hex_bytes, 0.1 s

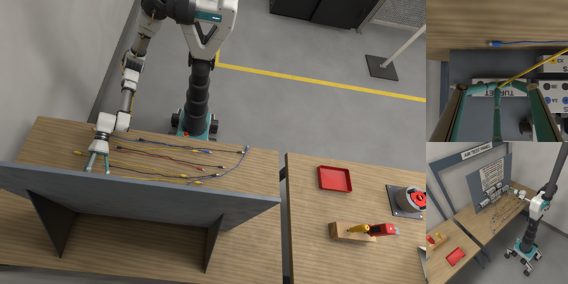R -382 1047 272, -9 25 -97, 85 -48 -20, 3, tips 0 -6 199, 8 4 197, -8 5 196. Base. Camera 1964, 12 89 44, 99 -13 0

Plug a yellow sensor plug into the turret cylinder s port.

7F7802821800800800F7E800800800800800800800800800800800800
